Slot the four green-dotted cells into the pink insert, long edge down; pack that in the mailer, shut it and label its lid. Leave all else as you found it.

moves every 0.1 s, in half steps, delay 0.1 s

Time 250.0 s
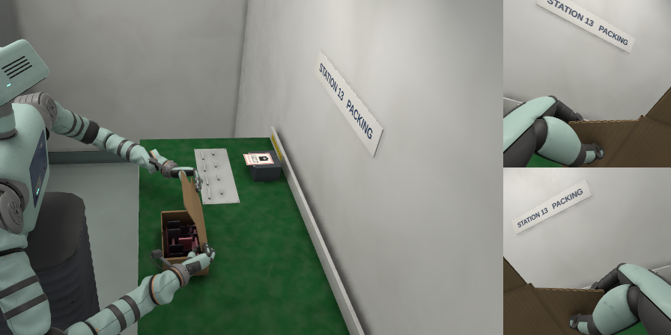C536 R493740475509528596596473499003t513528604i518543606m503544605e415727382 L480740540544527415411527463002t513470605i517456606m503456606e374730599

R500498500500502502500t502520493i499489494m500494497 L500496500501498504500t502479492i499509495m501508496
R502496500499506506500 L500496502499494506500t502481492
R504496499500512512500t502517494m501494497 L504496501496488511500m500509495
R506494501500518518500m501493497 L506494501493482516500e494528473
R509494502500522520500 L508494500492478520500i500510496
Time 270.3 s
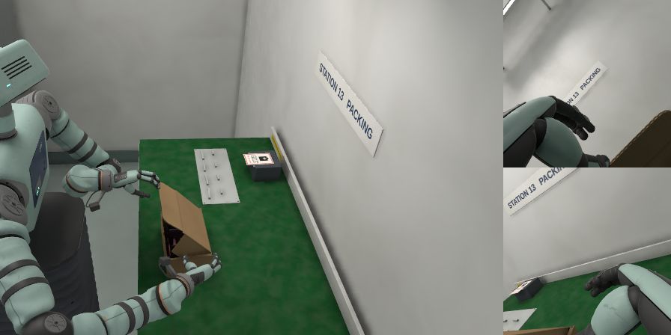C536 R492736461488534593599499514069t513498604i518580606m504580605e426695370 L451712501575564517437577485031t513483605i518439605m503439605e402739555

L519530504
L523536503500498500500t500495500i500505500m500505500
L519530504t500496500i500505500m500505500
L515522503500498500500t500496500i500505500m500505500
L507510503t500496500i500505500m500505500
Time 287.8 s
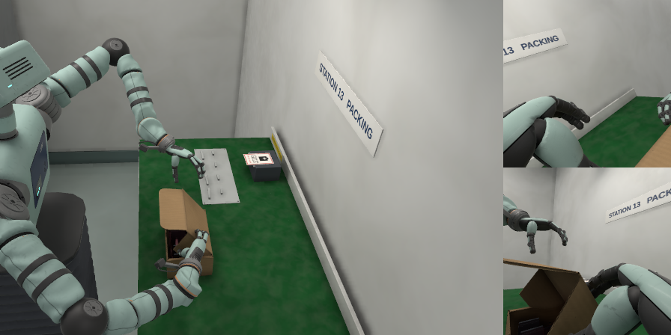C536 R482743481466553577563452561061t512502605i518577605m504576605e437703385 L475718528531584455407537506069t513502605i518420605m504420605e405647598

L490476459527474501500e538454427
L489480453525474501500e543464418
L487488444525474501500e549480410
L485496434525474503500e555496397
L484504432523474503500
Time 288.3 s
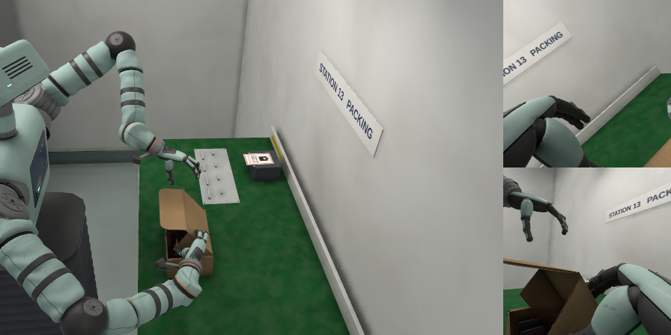C536 R481743481466553577563452561061t512502605i518577605m504576605e437703385 L473712517537592485407536492069t513502605i518420605m504420605e416636578

L485508436523476502500
L489514453516484501500
L492520479508492498500
L495516497
L497508505
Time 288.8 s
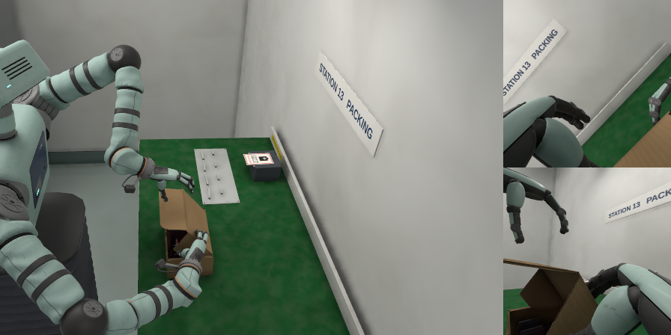C536 R481743481466553578563452561061t512502605i518577605m504576605e437703385 L470716503537593508409538481069t513502605i518420605m504420605e424635551

hold
hold
hold
hold
R508498498500496500500t500497500i500502500m500503500 L496500501t500499500i500503500m500503500
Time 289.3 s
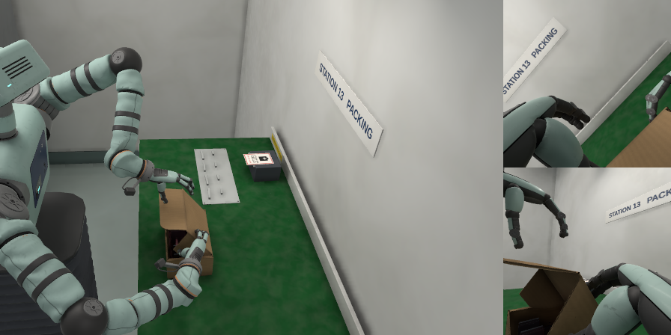C536 R481743481466553577563452561061t512502605i518577605m504576605e437703385 L470718504537593508409538481069t513502605i518420605m504420605e425636551

R518500498496494501500t500492500i500508500m500508500 L494504501500500502500t500496500m500504500
R526504499492494502500t500487499i500510500m500513500 L492510502
R530510498488492502500 L492514502498500502500t500501500m500501500
R526514499481496508500i500505499 L490514502t500495500i500505500m500502500
R521520502474500513500 L490514500t500499500i500501500m499500500
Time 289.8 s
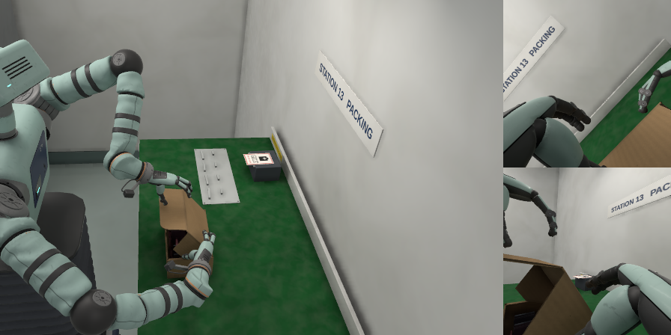C536 R487745480461556573560456567081t512491604i518587605m503588606e442701390 L469720504536593508409536481063t513499605i518423605m504423605e426637550

R517522505472502514500 L492514500500502502500t500497500i500503500m500502500
R515522505472504514500 L492514502499500504500t500501499i500498500m500499500
R513522505471506516500 L494514501499500504500
R511524506471506516500 L496514501499500504500m500499500
R507526507476504513500 L496514503499500504500t499502500
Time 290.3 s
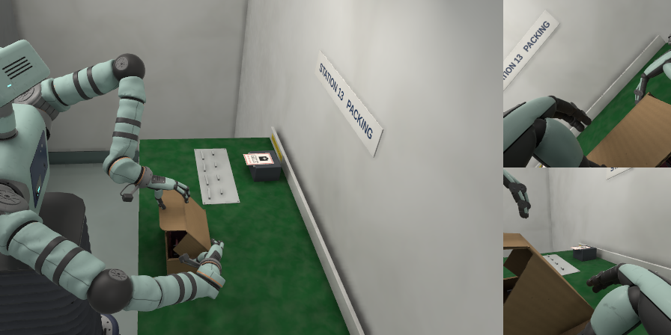C536 R492752480453566558566483573081t512489603i518589604m503590606e448693398 L468725503533594507408534481060t513497604i518425605m504424605e427640550

R503528505482504510500 L498512502499500504500
R493528507487502507500 L498510500
R487528507 L496510501498500502500
R487524507 L496510501498500502500
R489518504 L498508502499500504500t500499500
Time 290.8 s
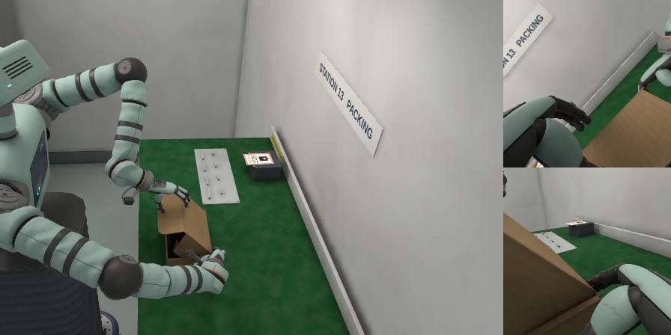C536 R493761481448570549569500573081t512489603i518589604m504590606e451692405 L467729503530595506407530481063t512499604i518424605m504423605e428643550

R491508504 L500508502499500506500
L503512504499500506500
L507518503498500509500
Ri500497501 L509522504498500509500t500498500
L511522506498500509500e505516505
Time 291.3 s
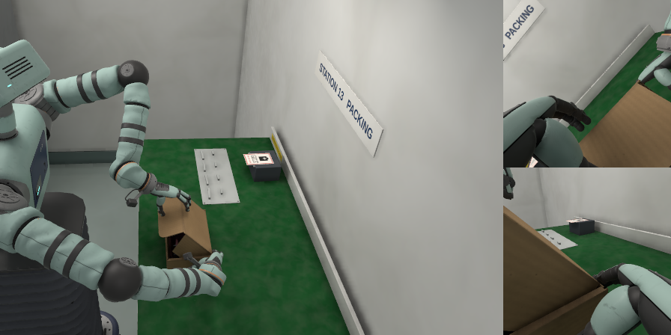C536 R492763482449570549569500572081t512489603i518591603m504590606e451694405 L468733503523597505405524481063t512499604i518424605m504423605e430646552

Ri500496501 L513522505497500507500t500497501
L513520504499500504500t500496501
R494498501 L511516504
Ri500497501
Lt501494500
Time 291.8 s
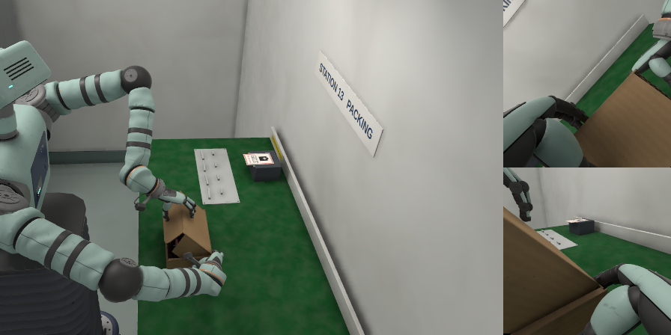C536 R492764482449570549569500572081t512489603i517589604m504590606e451694405 L472739504517598504404518480064t512500604i518424605m504423605e431650553

L498498502
hold
Ri501497501 L498498502500500500500t501495500
hold
L500500502498500502500t500494501
L504504501497500507500
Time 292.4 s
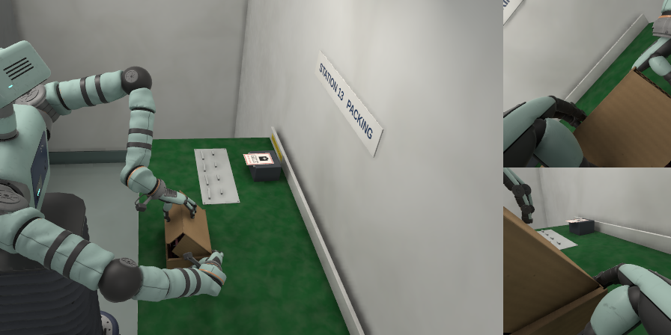C536 R492764482449570549569500572081t512489603i518589604m504590606e451694405 L472740504517598504403517480062t513499604i518424605m504423605e431651553

L507510503498500511500
L507514505496502513500
L505518503499502504500
L498522502500500492500
Ri500496501 L492526502503500483500
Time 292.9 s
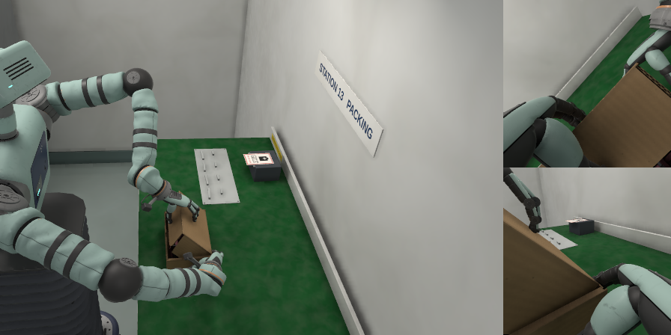C536 R492764482449570549569500572081t512489603i518589604m504590606e451694405 L474743505509600502402509481062t513498605i518423605m504423605e432654555

L488528500505500476500i499501500m500501500
L487524498505500473500e511544484
L487520498503500475500e509554496
L490514500503500483500t500496500e507548503
Ri501497501 L492508500502500489500t500496500e504536507
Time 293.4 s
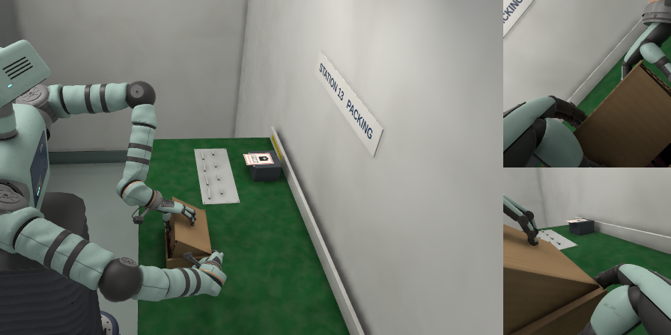C536 R492763482449570549569500572081t512489603i517589604m504590606e451694405 L472749504529596505406529482061t513497605i517423605m504423605e434663551

L496504499501500494500m500501501
L498500500i500502501m500502501
Ri501497500
Ri501497500
Ri501497500 Lt499499500i501500500m499500500
R494498501i501497500 L496498501498500502500
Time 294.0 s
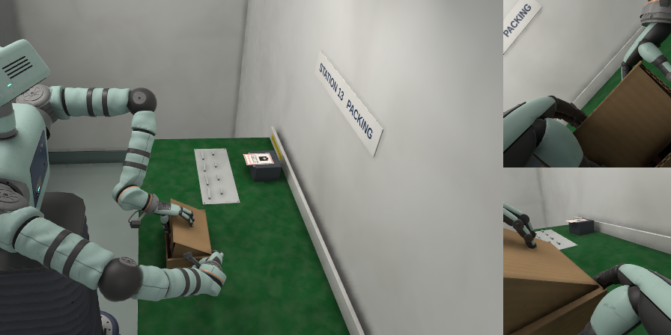C536 R492763482449570549569500572081t512489603i518589604m504590606e451694405 L472751504534594507408534482061t513497605i517423606m503423606e435668552

R496498501500500500500i500498500 L492498500498500509500t499500500m500499500e499510516
Ri500498500 L487498498497500515500e498514529
R496496501i500499499 L485498499496500519500i500501500e497506525
R502488498i500500499 L481502498495500524500
R506480491i500502498 L475510497495500524500t500499500m500504500
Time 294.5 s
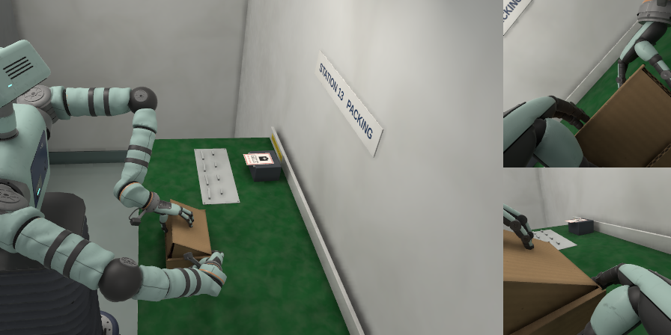C536 R492764482449570550570500572081t512489603i518587605m504590606e451694405 L470750504525597505405525481068t512499604i518419605m503419605e434668556

R511468482502500498500i500504498 L477516497496500519500t501501500i500504501m500505500
R511460475505500497500 L481522498497500515500i500504501m500506500
R501460467513500493500 L487522498498500511500m500507500
R490460461520500488500 L492516500t500501500
R483460456525500485500 L494508501i500500499m500505500
